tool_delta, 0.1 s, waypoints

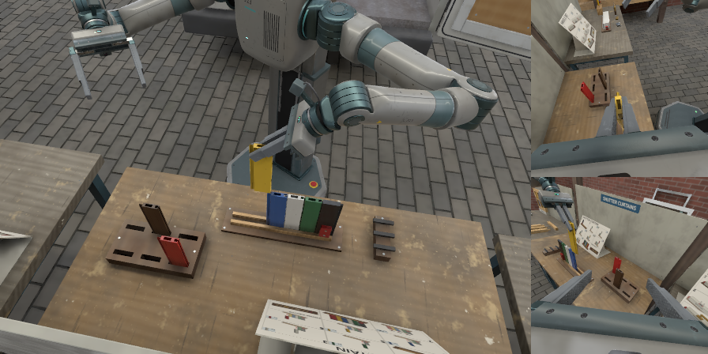R -387 560 727, 35 46 -81, -91 -4 -42, 128. L -13 602 539, -70 70 13, 18 0 98, 12. Base. Camera 955, 1 79 61, 100 -1 0

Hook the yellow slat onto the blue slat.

R500500500500500500500 L497500503501499500488 B500499500
